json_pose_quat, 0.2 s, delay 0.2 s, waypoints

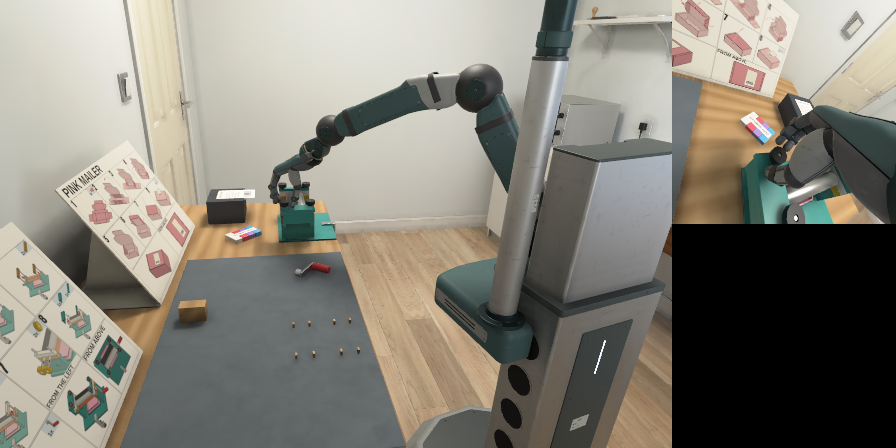R 481 463 117, -4 13 -99, 80 60 5, 34, tips 15 22 124, 24 71 125, 6 71 125. Base. Camera -608 740 527, 86 -34 -39, -36 -93 1
{"arm": {"position": [0.481, 0.463, 0.117], "rotation": [0.045, -0.445, -0.893, -0.048], "gripper": 0.034, "thumb": [0.015, 0.022, 0.124], "index": [0.024, 0.071, 0.125], "middle": [0.006, 0.071, 0.125]}, "base": [0.000, 0.000, 0.000]}

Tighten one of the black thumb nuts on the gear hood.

{"arm": {"position": [0.481, 0.462, 0.117], "rotation": [-0.001, -0.385, -0.922, -0.029], "gripper": 0.035, "index": [0.024, 0.072, 0.125]}, "base": [0.000, 0.000, 0.001]}
